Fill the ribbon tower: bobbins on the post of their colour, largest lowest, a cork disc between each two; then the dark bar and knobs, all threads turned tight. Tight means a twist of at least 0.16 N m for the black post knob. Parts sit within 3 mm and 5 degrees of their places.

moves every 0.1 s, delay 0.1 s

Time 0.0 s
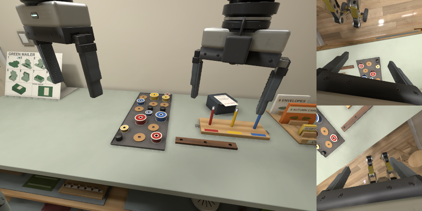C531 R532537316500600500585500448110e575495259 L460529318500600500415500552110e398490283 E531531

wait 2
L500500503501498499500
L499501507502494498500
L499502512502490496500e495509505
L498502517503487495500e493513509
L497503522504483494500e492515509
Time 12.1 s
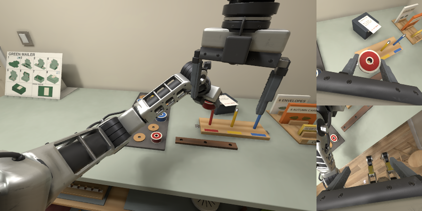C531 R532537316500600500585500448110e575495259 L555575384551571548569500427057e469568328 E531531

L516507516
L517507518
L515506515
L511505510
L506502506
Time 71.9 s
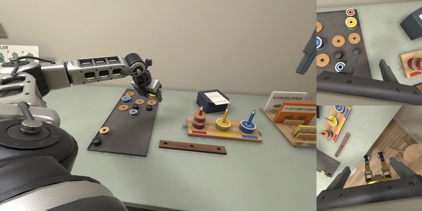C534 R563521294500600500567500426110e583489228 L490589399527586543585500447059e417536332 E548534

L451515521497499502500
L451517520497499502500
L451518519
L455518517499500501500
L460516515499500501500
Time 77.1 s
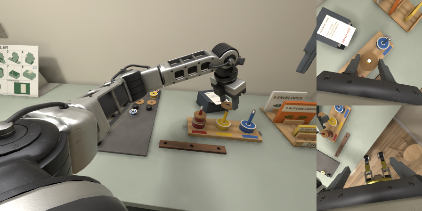C534 R563521294500600500567500426110e582489228 L570580371540590518541500409050e480547346 E548534

hold
L500505500
L500510500
L500511500
L500510500
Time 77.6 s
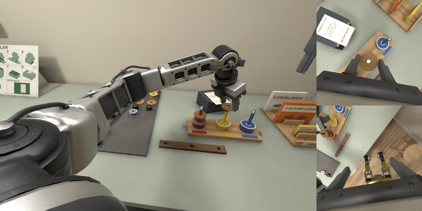C534 R563521294500600500567500426110e583489228 L570582371540590518541500409050e479549346 E548534

L500510500
L500510500
L500506500
hold
hold
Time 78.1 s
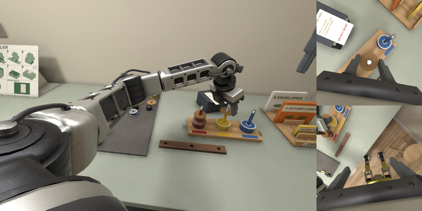C534 R563521294500600500567500426110e583489228 L570587371540590518541500409050e479550346 E548534

L499511500
L500523500
L500529500
L500527500
L500519500
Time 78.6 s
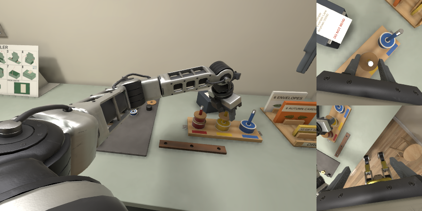C534 R563521294500600500567500426110e583489228 L570596371540590518541500409050e478555345 E548534

L500511500
L500505500
L500502500500500500512
hold
hold
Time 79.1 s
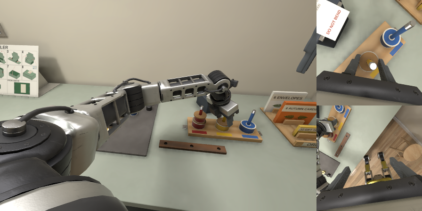C534 R563521294500600500567500426110e583489228 L570601371540590518541500409061e478556345 E548534

hold
hold
hold
L494487497
L488474495
L484465495
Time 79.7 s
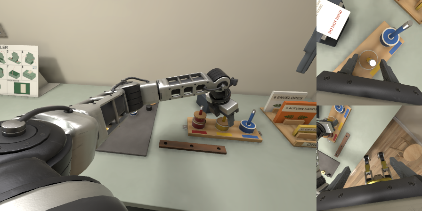C534 R563521294500600500567500426110e583489228 L567595370540590518541500409062e475554346 E548534

L481464497500499500500
L474467503500498500500
L468472512500497499497
L463483523500495499500e467489502
L461492531501494499500
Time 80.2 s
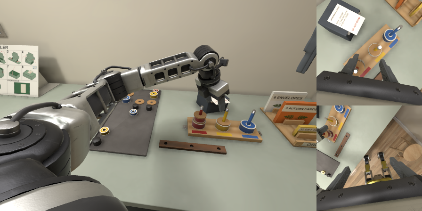C534 R563521294500600500567500426110e583489228 L552580374540589520546500411059e462547348 E548534

L461497534501493498500
L461499534501493498500
L460499535501493498500
L461500535501492498500
L461502536502492498500
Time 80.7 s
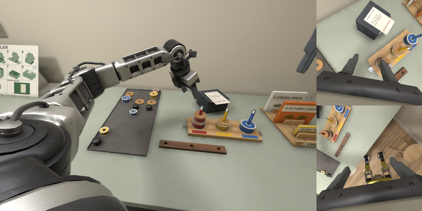C534 R563521294500600500567500426110e583489228 L531578393540587528558499418059e446545346 E548534

L462504536502492498500
L461508533502492498500
L459514529502492499500
L458518526502492499500
L458519524502493498500
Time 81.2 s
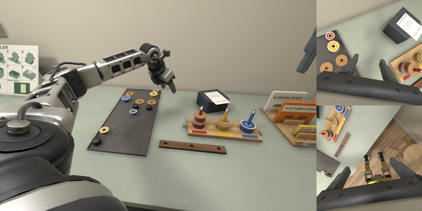C534 R563521294500600500567500426110e583489228 L509584411538585537569500428059e435544342 E548534

L457520523502493498500
L457520523501493499500
L457521522501493499500
L458521521502493498500
L459521519502493499500
